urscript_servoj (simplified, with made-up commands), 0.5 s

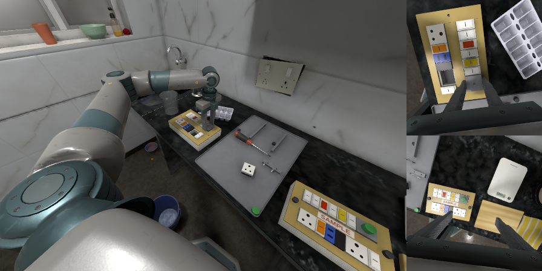R joints 106 70 -79 123 -70 109 -123, 440 -383 1090, 0 0 -100, 0 -100 0, 128. L joints 86 53 -86 102 -92 91 -53, 602 327 904, 0 0 -100, 98 -22 0, 46. Torso joints 659. Base. Camera 123 44 1387, 59 39 -71, 55 -84 0
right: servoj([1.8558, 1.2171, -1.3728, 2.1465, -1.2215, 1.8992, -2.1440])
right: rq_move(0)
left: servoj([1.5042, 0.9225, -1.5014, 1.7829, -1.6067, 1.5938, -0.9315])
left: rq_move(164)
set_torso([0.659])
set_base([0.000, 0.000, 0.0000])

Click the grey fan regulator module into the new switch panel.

right: servoj([1.8555, 1.2163, -1.3730, 2.1456, -1.2217, 1.8993, -2.1442])
left: servoj([1.4989, 0.9227, -1.5032, 1.7815, -1.6123, 1.5883, -0.9334])
left: rq_move(140)
set_base([0.000, 0.000, -0.0003])
